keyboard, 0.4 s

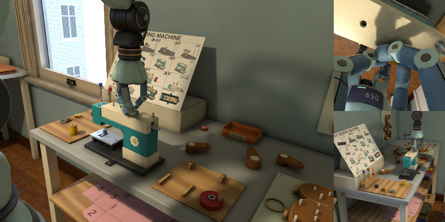R -91 272 663, -1 100 -1, 74 0 -67, 17, tips 0 -11 143, 11 -17 136, 7 17 137. Base. Camera 435, 2 37 93, 100 -5 0

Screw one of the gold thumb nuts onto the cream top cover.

> a1 r5 w1 z26 thumb 0 -26 8 index 30 20 14 middle -32 16 14 B 1 0 -0.1
